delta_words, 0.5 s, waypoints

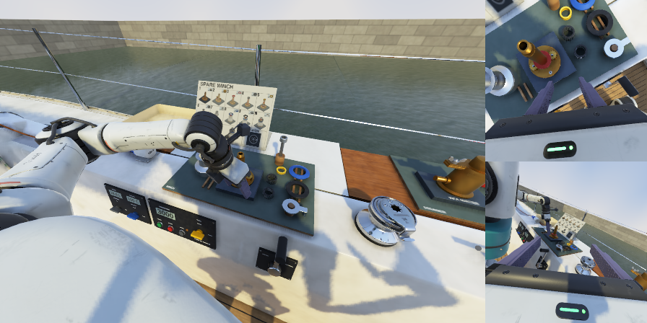R 355 219 -90, -47 7 88, 86 -21 47, 128. L -14 399 340, 23 94 27, 75 1 -66, 65. Base. Head 33 40. Camera 494, 0 65 76, 100 0 0

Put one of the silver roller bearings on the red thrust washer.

R right 0 L right 85 down 15 away 15 tipnear 1 cw 17 tipleft 1 close 7 B500500500 E499500
